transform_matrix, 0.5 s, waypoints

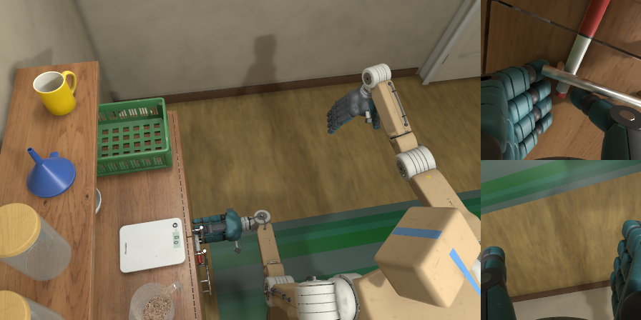R 730 -159 887, 1 -1 -100, 26 97 -1, 156, tips 0 -96 181, 43 93 184, 14 93 184, -14 93 184, -43 93 184. L 486 521 602, 2 100 -5, -35 5 93, 26, tips 0 27 180, 43 -25 184, 14 -25 184, -14 -25 184, -43 -25 184. Camera -83 509 2039, 52 -13 -84, -18 -98 4
right matrix: -0.966 0.257 0.010 0.730 0.257 0.966 -0.014 -0.159 -0.013 -0.011 -1.000 0.887; gripper: 0.156; thumb: 0.000 -0.096 0.181; index: 0.043 0.093 0.184; middle: 0.014 0.093 0.184; ring: -0.014 0.093 0.184; little: -0.043 0.093 0.184
left matrix: -0.936 -0.352 0.024 0.486 0.006 0.051 0.999 0.521 -0.353 0.935 -0.046 0.602; gripper: 0.026; thumb: 0.000 0.027 0.180; index: 0.043 -0.025 0.184; middle: 0.014 -0.025 0.184; ring: -0.014 -0.025 0.184; little: -0.043 -0.025 0.184

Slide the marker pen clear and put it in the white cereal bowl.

right matrix: -0.966 0.258 0.018 0.731 0.258 0.966 -0.013 -0.158 -0.021 -0.008 -1.000 0.888
left matrix: -0.935 -0.353 0.023 0.484 0.003 0.057 0.998 0.521 -0.354 0.934 -0.052 0.600; gripper: 0.012; thumb: 0.000 0.021 0.180; index: 0.043 -0.020 0.184; middle: 0.014 -0.016 0.184; ring: -0.014 -0.016 0.184; little: -0.043 -0.016 0.184
